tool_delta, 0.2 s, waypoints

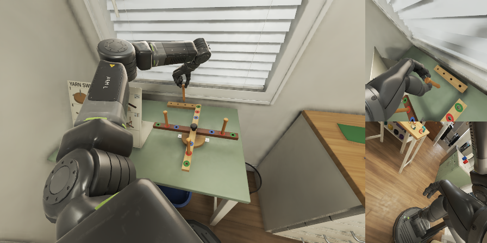R 364 340 -152, 1 100 0, -19 0 -98, 44, tips 15 17 125, 24 76 126, 6 76 125, -10 40 66, -21 39 60. L -7 355 643, 5 100 8, 84 1 -54, 12, tips 15 -34 124, 24 -62 125, 6 -60 125, -10 -41 56, -22 -42 51. Base. Head 45 43. Camera 1382, -2 70 71, 100 3 0

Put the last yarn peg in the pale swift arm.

R500500500500500500501t500500500i500500500m500500500r500500500l501500499 L482596493499499500488t501485495i499508497m500508497r499498499l500500500 B500500500 E499500
